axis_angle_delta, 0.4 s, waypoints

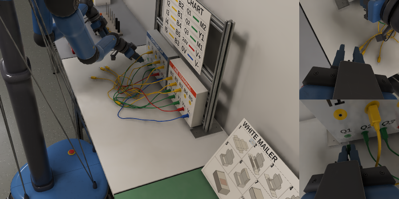R 534 159 78, 72 0 -70, -1 -100 0, 11. L 389 300 158, 42 -28 -87, -56 -83 0, 26. Base. Camera -97 -1372 1182, 32 69 -65, 92 -38 5

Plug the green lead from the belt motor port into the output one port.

right position: 1.1 0.0 0.1; gripper: 0.0
left position: 0.0 0.0 0.0
base: 0.0 0.0 0.0
